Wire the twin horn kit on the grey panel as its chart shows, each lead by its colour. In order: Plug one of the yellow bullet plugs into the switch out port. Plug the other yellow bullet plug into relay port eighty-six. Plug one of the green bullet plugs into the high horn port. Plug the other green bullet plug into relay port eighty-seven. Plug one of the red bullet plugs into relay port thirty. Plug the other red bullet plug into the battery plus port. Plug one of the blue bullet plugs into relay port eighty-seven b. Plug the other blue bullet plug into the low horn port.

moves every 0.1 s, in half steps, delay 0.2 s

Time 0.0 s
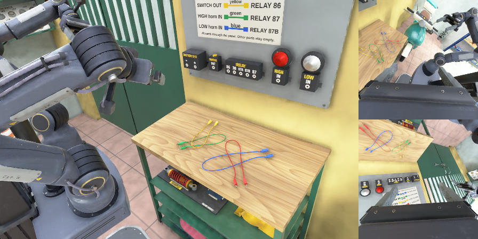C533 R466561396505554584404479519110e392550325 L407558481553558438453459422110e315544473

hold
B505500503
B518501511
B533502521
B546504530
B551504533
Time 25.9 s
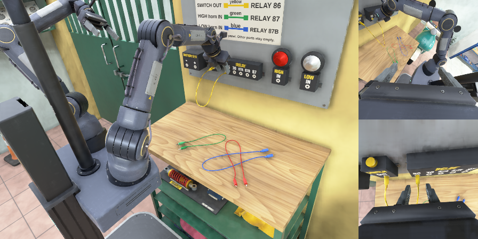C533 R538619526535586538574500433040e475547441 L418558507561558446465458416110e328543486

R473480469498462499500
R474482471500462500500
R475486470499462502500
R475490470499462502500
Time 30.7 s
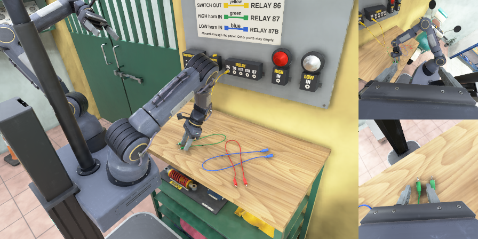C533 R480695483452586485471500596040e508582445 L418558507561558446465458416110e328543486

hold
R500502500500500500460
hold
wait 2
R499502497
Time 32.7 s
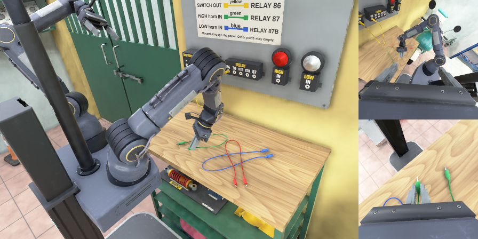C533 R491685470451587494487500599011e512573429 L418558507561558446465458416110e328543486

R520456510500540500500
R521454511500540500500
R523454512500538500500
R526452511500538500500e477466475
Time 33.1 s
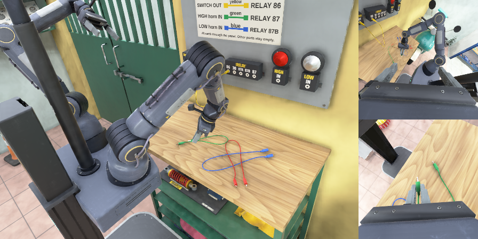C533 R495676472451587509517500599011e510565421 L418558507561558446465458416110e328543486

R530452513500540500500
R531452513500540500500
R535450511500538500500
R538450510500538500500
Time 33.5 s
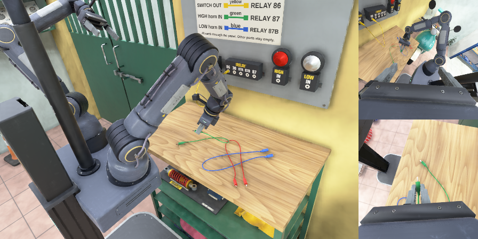C533 R501666475456587522545500590011e505558415 L418558507561558446465458416110e328543486

R540452509500538500500
R545452509502540501500
R547452508500540500500
R548454506500538500500
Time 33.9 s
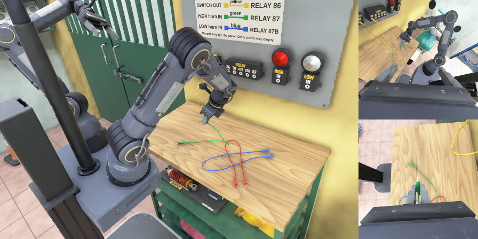C533 R509655477464587534568500573011e500552409 L418558507561558446465458416110e328543486

R550456507500538500500
R554458504500540500500
R556460504500538500500
R557462502500538500500
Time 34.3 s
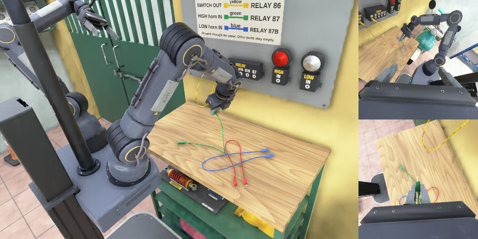C533 R520645478475587543586500550011e495548406 L418558507561558446465458416110e328543486

R558462500501538498500
R561464499501540498500
R563468500500540500500
R564472498500540500500
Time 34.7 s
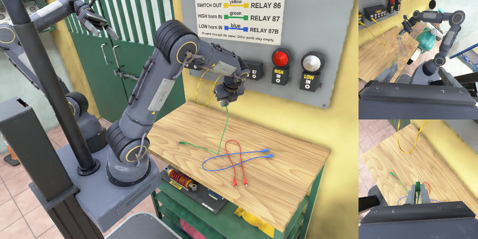C533 R533636479489587548597500523011e492545404 L418558507561558446465458416110e328543486

R564472496500540500500
R563474496500540500500
R562478497498538499500
R564482496499538497500
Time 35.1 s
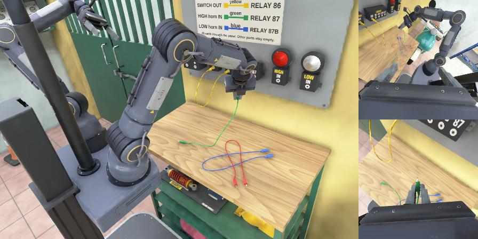C533 R547630478503587550600500494011e491544405 L418558507561558446465459416110e328543486

R562484497501538498500
R562486497500540500500
R559486498500540500500
R558490500500538500500
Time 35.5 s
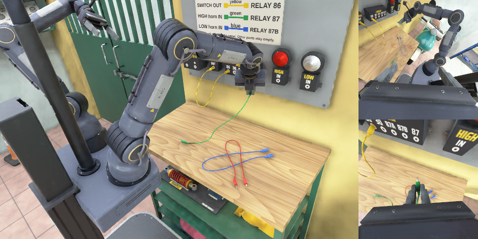C533 R560626478517587547594500465011e491545409 L418558507561558446465459416110e328543486

R559490503501538498500
R561492508499536497500
R560494514500530500500
R550498521500518500500
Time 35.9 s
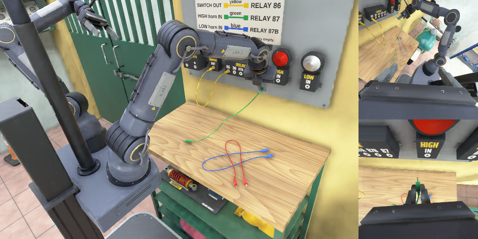C533 R574624478530587540580500440011e493547416 L418558507561558446465459416110e328543486

R538500523
R517500515
R504500504
hold
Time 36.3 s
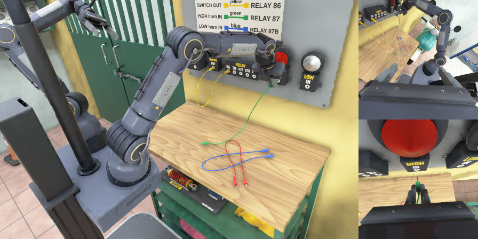C533 R583623483534587536573500431011e497553424 L418558507561558446465459416110e328543486

hold
hold
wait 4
R504498506500502500500
R508496511
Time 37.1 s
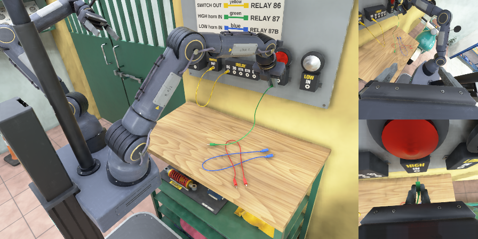C533 R583623483534587536573500432011e497554425 L418558507561558446465458416110e328543486

R510498512
R509498509
R509500509
R507500508
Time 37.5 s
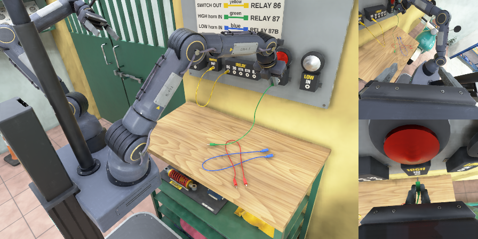C533 R585623485534587535572500431011e498555427 L418558507561558446465458416110e328543486

R507500508
R507500508
R505500507503500499500
hold
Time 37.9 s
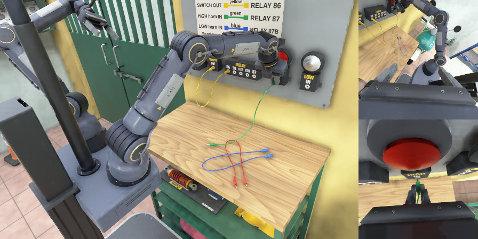C533 R587623487534587535572500431011e500557428 L418558507561558446465459416110e328543486

hold
R505498507
R510498512
R513500515
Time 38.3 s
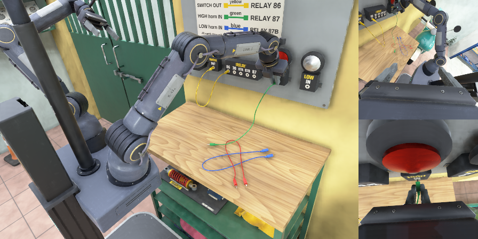C533 R587623488534587536572500431011e501559429 L418558507561558446465459416110e328543486

R514500516
R513500513
hold
hold
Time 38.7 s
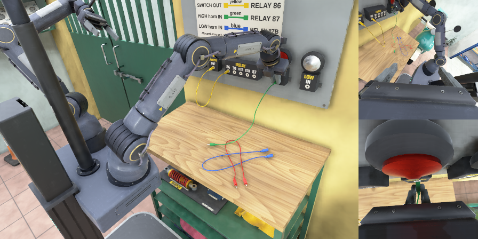C533 R589623489533588535572500431011e502561430 L418558507561558446465459416110e328543486

R503498504
R496498498
R495498497
hold
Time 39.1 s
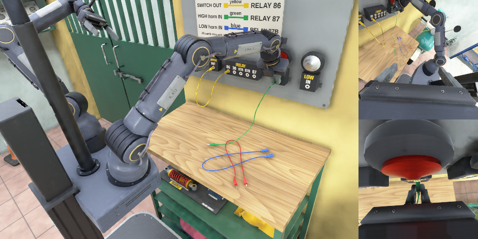C533 R589623489533588535572500431011e502561430 L418558507561558446465459416110e328543486

hold
R496498498500500500517
hold
hold
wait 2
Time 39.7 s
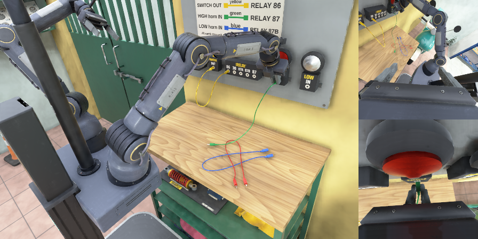C533 R589623489535587536572500431011e501559430 L418558507561558446465458416110e328543486

hold
R496500496e494498504
R485490486e485482495
R472478470500498500500
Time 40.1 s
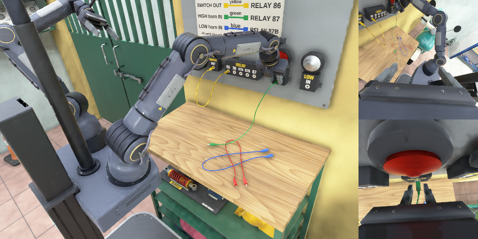C533 R588623488535587536572500431028e501559429 L418558507561558446465458416110e328543486

R463470457500490500500
R460472451500478500500
R466480456500470500500
R472488466499464502500
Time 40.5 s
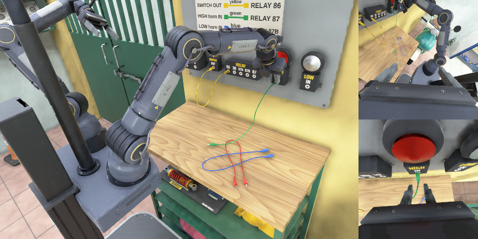C533 R582618482533587538575500434028e496553425 L418558507561558446465458416110e328543486

R477500475499462502500
R479504476497460501500
R476508477497460501500
R474510480500462500500
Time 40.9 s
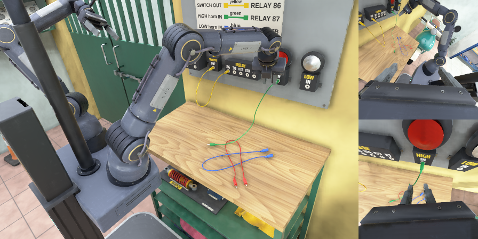C533 R576616475521587544590500457028e496549414 L418558507561558446465458416110e328544486

R470516483500462500500
R470520485499460502500
R468524488499460502500
R464530491500460500500
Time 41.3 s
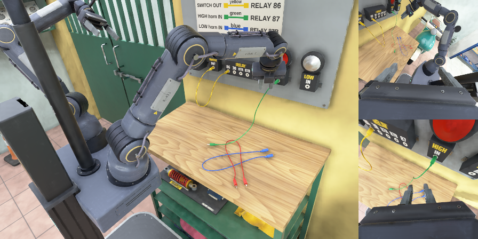C533 R571619471508587548599500485028e498550409 L418558507561558446465458416110e328544486

R461534494500462500500
R459538497498462499500
R457542501498460499500
R454546502499462502500
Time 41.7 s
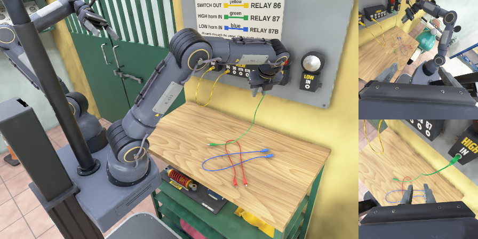C533 R563626470493588548599500514028e500552407 L418558507561558446465458416110e328544486

R453550505499462502500
R451554509498462499500
R450556511498462499500
R446560513500460500500
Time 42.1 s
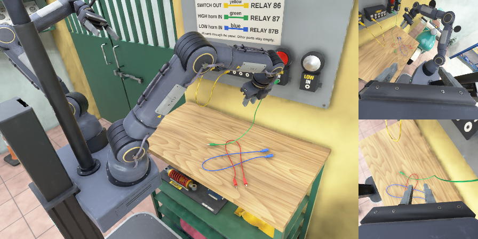C533 R554636471480588543591500542028e503555407 L418558507561558446465458416110e328544486

R445560515500460500500
R445564515498460499500
R446564518500462500500e513522531
R445564520501462498500
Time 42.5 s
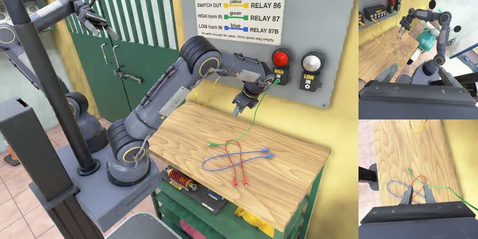C533 R542649474469588535574500567028e506558410 L418558507561558446465459416110e328544486

R447564521501462498500
R448566519498462499500
R453566519498462499500
R455564518501462498500
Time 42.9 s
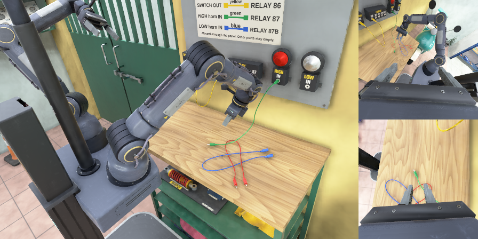C533 R531663478461589524552500585028e510564417 L418558507561558446465459416110e328543486

R459564515501466498500
R462564514500472500500
R472554511500484500500
R482544504500494500500
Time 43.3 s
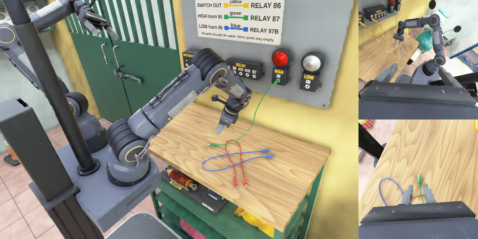C533 R521677482456589513528500596028e513572425 L418558507561558446465459416110e328543486

R490526502
hold
hold
hold
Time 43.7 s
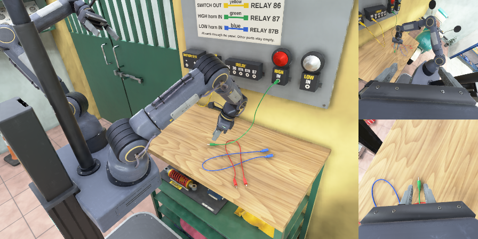C533 R518685483455589510523500597028e514578430 L418558507561558446465458416110e328543486

R496522500
R492544503500498500500
R492550503
R492544503
R493532501
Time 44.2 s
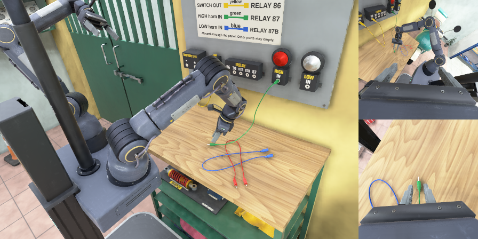C533 R517689484455589510522500598028e515581431 L418558507561558446465458416110e328543486

R493522501
R496510500
hold
R498502499501500498472
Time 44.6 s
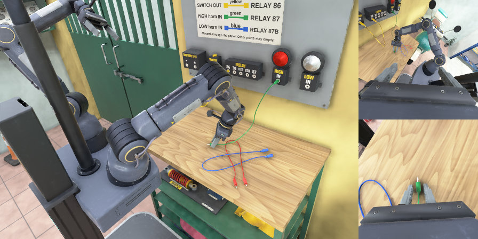C533 R516696484455589510522500598028e517586433 L418558507561558446465458416110e328543486

hold
R498502499500500500500
hold
hold
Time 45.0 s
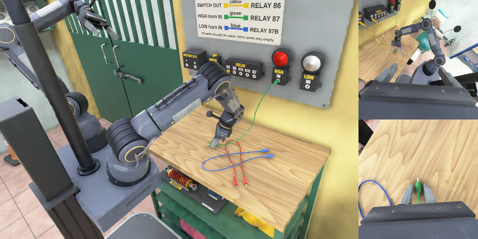C533 R516697484456589510522500598027e517586433 L418558507561558446465458416110e328543486

hold
hold
hold
hold
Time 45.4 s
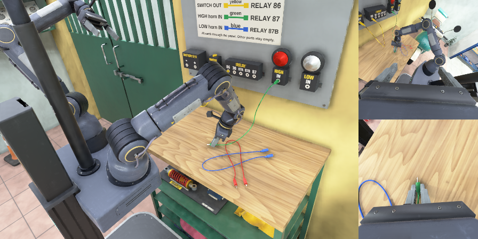C533 R516697484456589510522500598011e517586433 L418558507561558446465458416110e328543486

hold
R500480500
R505456498500502500500
R515432492500512500500
R524422487500522500500e484442470
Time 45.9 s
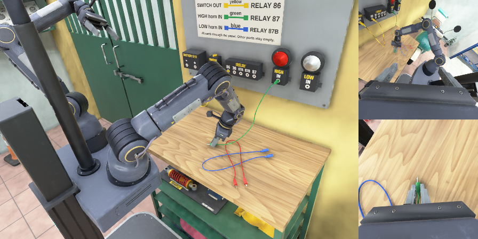C533 R516695484456589510522500598011e516585433 L418558507561558446465458416110e328543486

R531422487500532500500
R531432487500536500500
R533436483500538500500
R534438486500538500500
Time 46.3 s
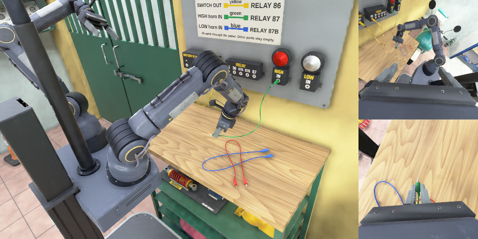C533 R521680483458589517536500593011e513573426 L418558507561558446465458416110e328543486

R536438487499538502500
R538438487500540500500
R536440487500538500500
R535438488500538500500
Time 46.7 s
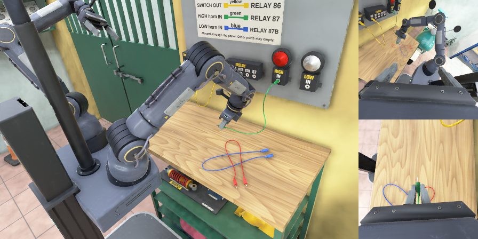C533 R528666480464589528561500579011e509564418 L418558507561558446465458416110e328543486

R536440491500538500500
R535442493500540500500
R533446496500538500500
R532448498500538500500
